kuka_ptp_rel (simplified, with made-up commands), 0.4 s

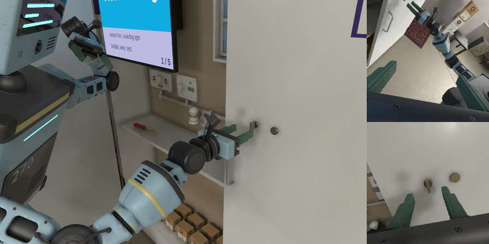R joints 87 9 -48 76 -137 23 5, 723 66 1075, 71 71 0, 71 -71 1, 50. L joints 82 73 29 141 130 -91 -118, 245 262 1248, 59 -64 -50, -47 -77 44, 110. Torso joints 398. Camera 630 -667 1425, -9 91 -40, 100 8 -4

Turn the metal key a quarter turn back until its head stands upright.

R: PTP_REL {A1 -5.75, A2 7.42, A3 2.80, A4 14.68, A5 -3.91, A6 5.17, A7 5.37}
L: PTP_REL {A1 -0.01, A2 -0.05, A3 0.03, A4 -0.13, A5 -0.02, A6 -0.10, A7 -0.10}
